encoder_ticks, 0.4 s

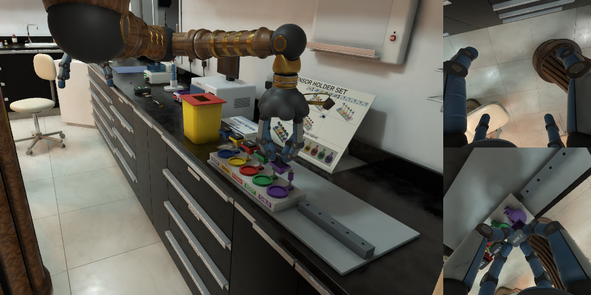R joints -26 81 90 132 98 95 -71, 442 -495 165, 3 -2 -100, -83 56 -3, 24, tips 0 -22 178, 29 -1 178, 0 22 178, -27 0 178. L joints 66 105 -87 132 -77 82 -25, 508 266 263, 0 0 -100, 0 -100 0, 195, tips 0 110 179, 110 0 179, 0 -110 179, -110 0 179. Torso joints 381. Base. Camera -336 -696 506, 83 40 -39, 45 -89 4
1750,2975,3071,3545,3168,3132,1240,24,0,-22,178,29,-1,178,0,22,178,-27,0,178,2801,3239,1057,3546,1169,2986,1763,195,0,110,179,110,0,179,0,-110,179,-110,0,179,381,0,0,2048

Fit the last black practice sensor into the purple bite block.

1754,2964,3092,3538,3193,3121,1241,9,0,-15,175,19,-3,174,0,13,174,-18,0,175,2802,3239,1057,3546,1169,2986,1763,195,0,110,179,110,0,179,0,-110,179,-110,0,179,381,0,0,2048
